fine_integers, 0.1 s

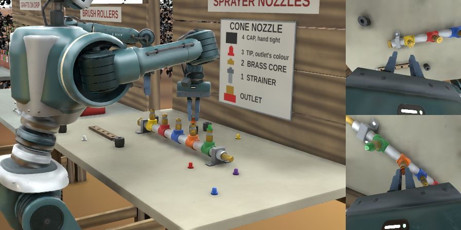R 509 44 126, 0 1 -100, -78 63 0, 11. L 503 358 171, 1 0 -100, -40 -92 0, 33. Base. Camera -441 -1351 499, 52 83 -21, 85 -53 0
50872,4426,12574,-13570,28269,79,1081,50297,35761,17105,30731,-6444,112,3266,0,0,0

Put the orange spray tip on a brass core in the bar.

50819,4341,11974,-13565,28269,81,9,50307,35745,17095,30734,-6445,115,3266,-13,-6,0
